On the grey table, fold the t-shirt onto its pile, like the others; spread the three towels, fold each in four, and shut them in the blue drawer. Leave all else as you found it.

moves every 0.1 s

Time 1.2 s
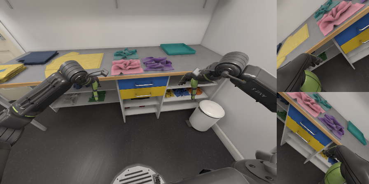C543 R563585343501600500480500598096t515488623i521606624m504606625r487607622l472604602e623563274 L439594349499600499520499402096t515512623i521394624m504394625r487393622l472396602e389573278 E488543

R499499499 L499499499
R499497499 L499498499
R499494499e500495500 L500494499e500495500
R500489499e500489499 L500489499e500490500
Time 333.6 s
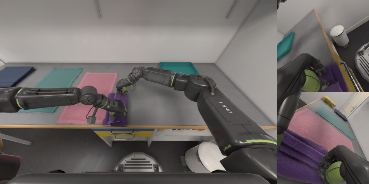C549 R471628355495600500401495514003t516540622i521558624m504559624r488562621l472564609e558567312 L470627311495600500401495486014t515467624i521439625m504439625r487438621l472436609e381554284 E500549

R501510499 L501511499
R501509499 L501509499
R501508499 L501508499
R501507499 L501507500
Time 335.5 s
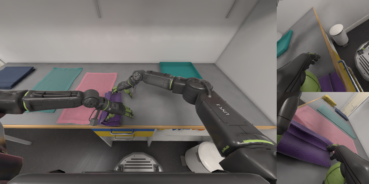C549 R471633355494600500401495514096t516483621i520627612m505629616r487603622l472602604e557570312 L470633311495600500401495487096t517530615i521381618m505380620r489386619l472398603e382557285 E500549

Ri501485510m499501500 Lt501500500i500513506m499513505r499506503l500498499
Rt500502501i501485509m499495503r500501500 Lt499496502r500503501
Ri501486506m499491505 Lt498491505
Ri500488505m499484508 Lt498489506r500501500
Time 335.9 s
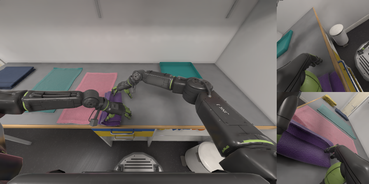C549 R471632355495600500401495514096t515487623i521611622m504627618r487607622l472604602e557570312 L470632311495600500401495486096t518528616i521394624m504393625r488393621l472396602e382557285 E500549

Ri500490503m500481507 Lt498488505
Ri500493502m500481506 Lt498488504
Ri500496501m500485503 Lt498489503
Rm500489502 Lt499491503
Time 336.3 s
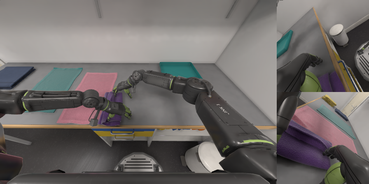C549 R471632355494600500401494514096t515488623i521601625m504608625r487607622l472604602e558570312 L470632311495600500401495486096t516515622i521394624m504393625r488393621l472396602e382557285 E500549

Ri500501500m500491502 Lt499493502
Ri500502499 Lt499493502
Ri500503499m500495501 Lt499493502
Ri500503499m500498500 Lt499494502
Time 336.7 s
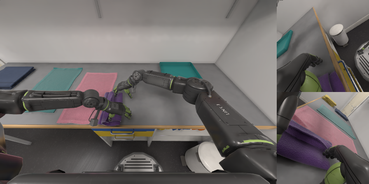C549 R471632355494600500401494514096t515488623i521602625m504602626r487607622l472604602e558570312 L470632311495600500401495486096t515510623i521394624m504393625r488393621l472396602e382557285 E500549

R501499499i500502499m500499500
Ri500500499m501500500 Lt500495501
Ri500499500m501500500
Ri500498501m500501500
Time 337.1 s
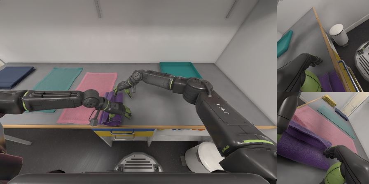C549 R471632355495600500401495514096t515488623i521603624m504603626r487607622l472604602e558570312 L470632311494600500401494486096t515508624i521394624m504393625r488393621l472396602e382557285 E500549

Ri499496502m500502500 Lt500497500
Ri499494502
Ri499494501m500503499 Lt500498500
Lt500498500
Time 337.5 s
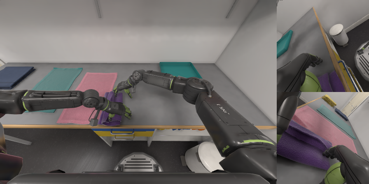C549 R471632355495600500401495514096t515488623i521599626m504604626r487607622l472604602e558570312 L470632311494600500401494486096t515508623i521394624m504393625r488393621l472396602e382557285 E500549

Ri500496501m500503499 Lt500500499
L501499499
Ri500496501m500502500
Rm500502500 Lt500499500
Lt500498501
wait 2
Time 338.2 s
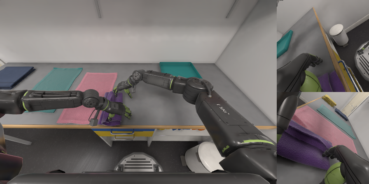C549 R471632355495600500401495514096t515488623i521597626m504606625r487607622l472604602e558570312 L470632311495600500401495486096t515509623i521394624m504393625r488393621l472396602e382557285 E500549

hold
Rm501502500 Lt500499500
hold
hold
R501499499
Rm500501500
hold
hold
Rm499500500
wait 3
Lt501499500
Rm500500499
Ri501497501 Lt501499501
hold
hold
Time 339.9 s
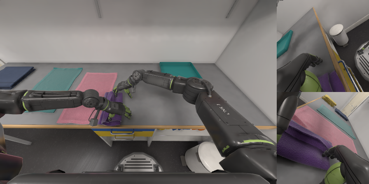C549 R471632355495600500401495514096t515488623i521596627m504607624r487607622l472604602e558570312 L470632311495600500401495486096t516509623i521394624m504393625r488393621l472396602e382557285 E500549

Ri500498500
Ri500499500m500500501
hold
Ri500499500m500499501
Ri500499500
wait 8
Ri500498501
hold
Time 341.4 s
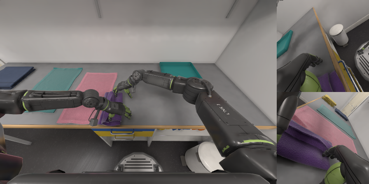C549 R471632355495600500401495514096t515488623i521596627m504606625r487607622l472604602e558570312 L470632311495600500401495487096t516508623i521394624m504393625r488393621l472396602e382557285 E500549

L501500499500500499500
R500500499500500497500i500499500m500499500 L501500499500500497500
R500500499500500495500 L500500499500500495500
R500501499500500494500i500500499 L499500499500500494500
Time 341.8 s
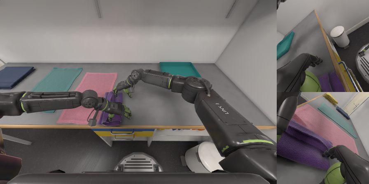C549 R471632355499600500401499514096t515488623i521596627m504606625r487607622l472604602e556569312 L470632311499600500401499487096t515509623i521394624m504393625r488393621l472396602e381557284 E500549

R500502499500500494500i500501500 L500501500501500495500t501499500
R501501499i500501500 L500502500501500497500
L500502499500500498500
hold
